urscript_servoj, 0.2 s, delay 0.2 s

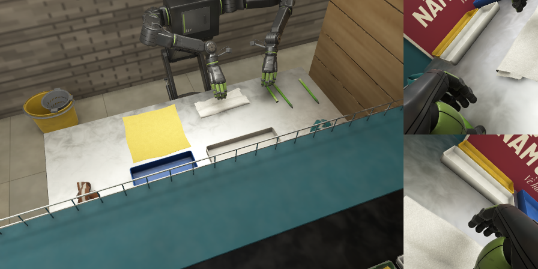R joints 111 18 -115 108 -122 68 -79, 510 -14 944, 10 0 -100, 100 1 10, 78, tips 15 0 125, 21 93 126, 4 93 126, -13 94 122, -28 95 107. L joints 112 65 -123 112 -107 30 -151, 511 236 931, 15 -9 -98, -85 49 -17, 36, tips 15 -21 124, 21 -72 126, 4 -73 125, -13 -73 122, -28 -75 109. Torso joints 380. Base. Camera 1711 -509 2164, -61 20 -77, 33 94 -2
servoj([1.9289, 0.3084, -2.0104, 1.8789, -2.1301, 1.1905, -1.3801]) # right
rq_move(48) # right
set_thumb([0.015, 0.000, 0.125]) # right
set_index([0.021, 0.093, 0.126]) # right
set_middle([0.004, 0.093, 0.126]) # right
set_ring([-0.013, 0.094, 0.122]) # right
set_little([-0.028, 0.095, 0.107]) # right
servoj([1.9564, 1.1332, -2.1549, 1.9621, -1.8760, 0.5215, -2.6426]) # left
rq_move(159) # left
set_thumb([0.015, -0.021, 0.124]) # left
set_index([0.021, -0.072, 0.126]) # left
set_middle([0.004, -0.073, 0.125]) # left
set_ring([-0.013, -0.073, 0.122]) # left
set_little([-0.028, -0.075, 0.109]) # left
set_torso([0.380])
set_base([0.000, 0.000, 0.0000])

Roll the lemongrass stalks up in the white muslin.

servoj([1.8879, 0.2716, -2.0080, 1.7635, -2.0842, 1.1374, -1.4666]) # right
rq_move(63) # right
set_thumb([0.016, 0.006, 0.125]) # right
set_index([0.020, 0.091, 0.126]) # right
set_middle([0.004, 0.091, 0.125]) # right
set_ring([-0.013, 0.093, 0.122]) # right
set_little([-0.028, 0.094, 0.107]) # right
servoj([1.9562, 1.1327, -2.1551, 1.9605, -1.8740, 0.5209, -2.6441]) # left
set_thumb([0.015, -0.021, 0.125]) # left
set_little([-0.027, -0.075, 0.109]) # left
set_base([0.000, 0.000, -0.0001])
